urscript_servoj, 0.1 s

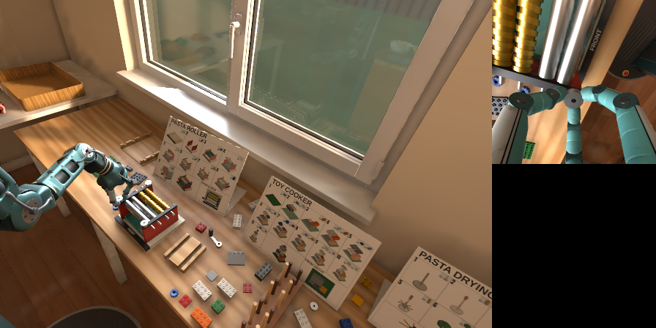R joints -53 6 79 -33 -61 -121, 342 266 131, -1 0 -100, -100 -8 1, 20, tips 0 -19 153, 16 9 152, -14 8 152. Torso joints 832. Base. Camera 286 -519 918, 49 59 -64, 82 -56 10
servoj([-0.9325, 0.0968, 1.3875, -0.5791, -1.0699, -2.1129])
rq_move(221)
set_thumb([0.000, -0.019, 0.153])
set_index([0.016, 0.009, 0.152])
set_middle([-0.014, 0.008, 0.152])
set_torso([0.832])
set_base([0.000, 0.000, 0.0000])

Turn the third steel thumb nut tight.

servoj([-0.9744, 0.1899, 1.2644, -0.6912, -1.3595, -1.6494])
rq_move(247)
set_thumb([0.000, -0.007, 0.147])
set_index([0.005, 0.002, 0.146])
set_middle([-0.002, 0.001, 0.145])
set_base([0.000, 0.000, 0.0003])
